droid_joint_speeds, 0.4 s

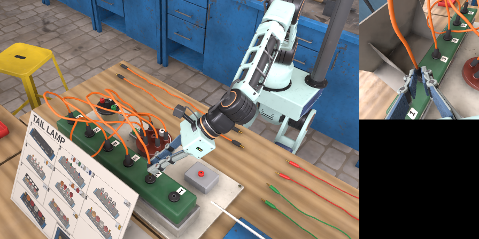R joints -18 36 -5 80 -48 50 88, 719 9 177, 50 -50 -71, -71 -71 0, 14. Torso joints 301. Base. Camera 1144 438 905, -57 -47 -68, -65 76 2

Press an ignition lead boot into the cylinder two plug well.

[-0.03, 0.03, -0.04, 0.04, -0.05, -0.04, 0.07, 1.00, 0.000, 0.000, 0.000, 0.000]
